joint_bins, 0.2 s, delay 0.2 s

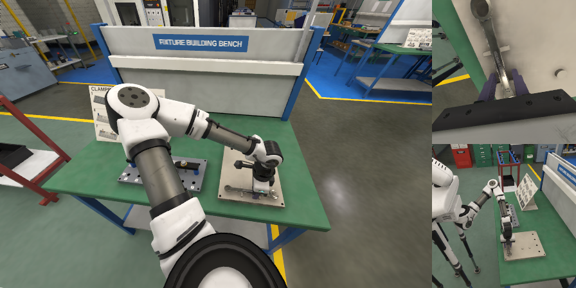R joints -47 116 102 137 -101 -63 -172, 553 -105 15, 0 -1 -100, 100 -4 0, 34. Torso joints 640. Base. Head 8 44. Camera 251 11 555, 71 10 -70, 14 -99 0

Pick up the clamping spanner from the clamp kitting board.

128 128 128 128 128 128 128 0 128 128 128 128 128 128
